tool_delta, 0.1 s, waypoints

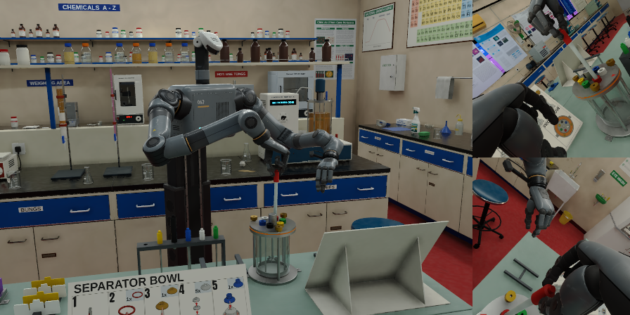R 142 350 1460, 0 100 0, 98 0 19, 4, tips 17 32 123, 25 60 124, 6 45 63, -14 43 56. L 333 449 1590, -13 94 -32, 33 35 88, 19, tips 16 -22 123, 26 -71 125, 6 -44 74, -13 -41 66. Base. Camera 730, 0 20 98, 100 2 0

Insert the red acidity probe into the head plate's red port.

R502498510500500500496t505519494i498481492m500499500r500500500 L500500500500500500499t500500500i500500500m500500499r500500499 B500500500
